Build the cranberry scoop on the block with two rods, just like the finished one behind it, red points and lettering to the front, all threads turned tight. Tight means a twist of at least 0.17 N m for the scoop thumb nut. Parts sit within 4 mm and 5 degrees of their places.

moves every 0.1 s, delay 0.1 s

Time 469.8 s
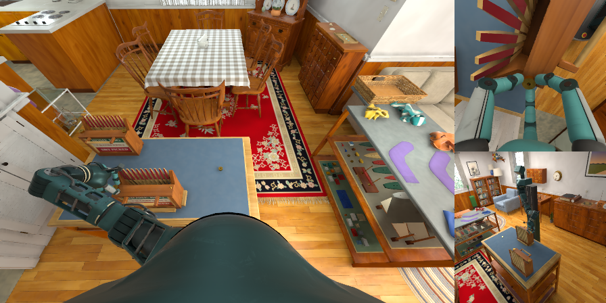C554 R382658318500600505507505400022t500478652i516509652m485509652e442621271

R500500500501455498500t500499501i502501501m501499500
R500500500500464498500t500502499i498499499m503498499
R501500500500473498500t500505498i493496497m507496497
R501500500500490500500t500507497i490494495m509495495
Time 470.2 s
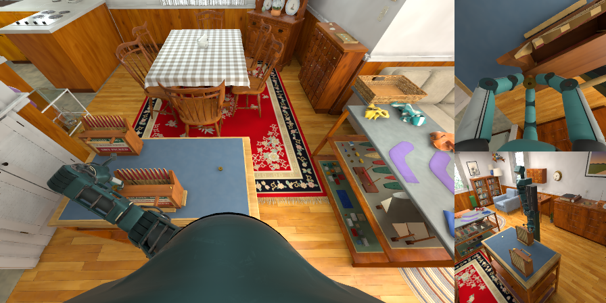C554 R381658318500600506563504423022t500479652i517510652m486508652e447626272

R500500500500509501500t500504498i494496497m506497497
R500500500500525502500
R500500500500536502500t500504498
R500500501500544502500t500505498
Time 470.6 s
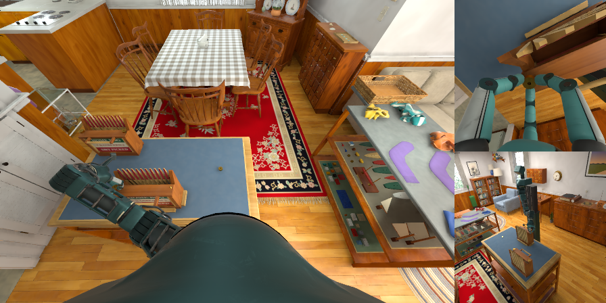C554 R382658318500600506547505412019t500479651i515509651m487508651e445624271

R500500500500550502500m506496497
R501500500500552503500t500506498i494496497m507496496
R501500500500553503500t500507498i493496497m508495496
R501499500500550503500t500507497m508494495
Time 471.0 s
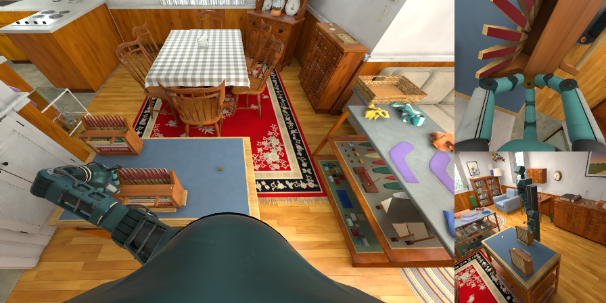C554 R382659318499600505476505403019t500479651i515508651m487508651e436613272

R502499500500545502500m508494495
R502499499500537502500m509494495
R502499499500528502500m509494495
R503499499499516501500
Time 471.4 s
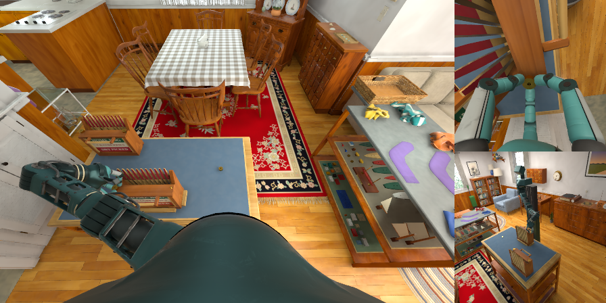C554 R382658318500600507424504435019t500480651i515508651m486508651e429598276

R503499499499506500500
Rm510493495
Rm510493495
Rm510493495
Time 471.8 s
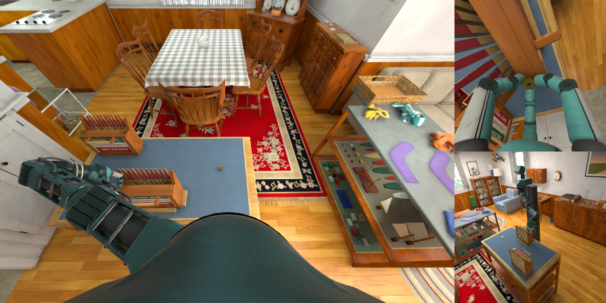C554 R382658318500600507418504443019t500480651i515508651m486508652e428595277

Rt500506498m510493494
Rm510492494
Rm510492494
Rt500505498m509493495
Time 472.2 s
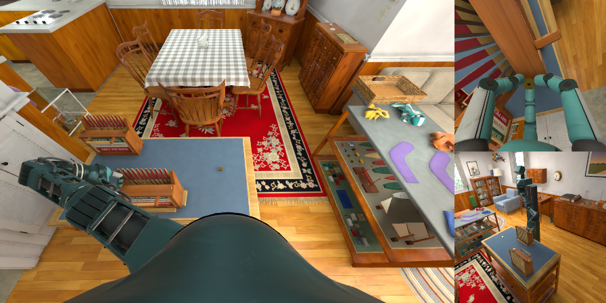C554 R382658318500600507418504443019t500480651i515508651m486508652e428595277

R502500498499493500500t500502499i497498499m504497498
R502500498499484500500t500499500i501500500m499500500
R502500499499473499500t500499500
R502500499500464498500t500498500i502501500m499501500
